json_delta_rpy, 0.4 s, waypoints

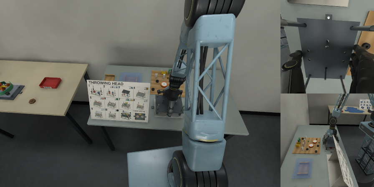R 539 -87 890, 0 -1 -100, 98 -18 0, 152, tips 0 -92 176, 30 89 178, 0 89 178, -30 89 178. Base. Camera 15 194 1714, 61 -8 -79, -12 -99 0

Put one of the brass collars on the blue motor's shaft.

{"arm": {"position": {"x": 0.2, "y": 0.0, "z": 8.3}, "thumb": {"thumb_x": 0.0, "thumb_y": -0.2, "thumb_z": -0.1}, "index": {"index_x": 0.0, "index_y": -0.3, "index_z": 0.1}, "middle": {"middle_x": 0.0, "middle_y": 0.9, "middle_z": -0.3}, "ring": {"ring_x": 0.0, "ring_y": -0.7, "ring_z": 0.1}}}
